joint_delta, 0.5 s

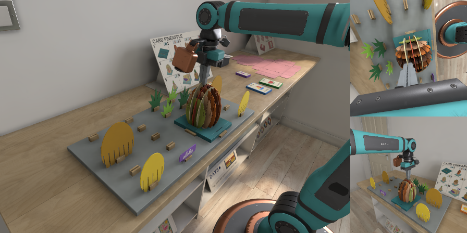R joints -17 -14 108 0 85 -91, 497 133 206, 0 0 -100, -95 -32 0, 1. Camera -91 628 520, 71 -46 -53, -51 -86 6

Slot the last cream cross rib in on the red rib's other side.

R503499500505499497505
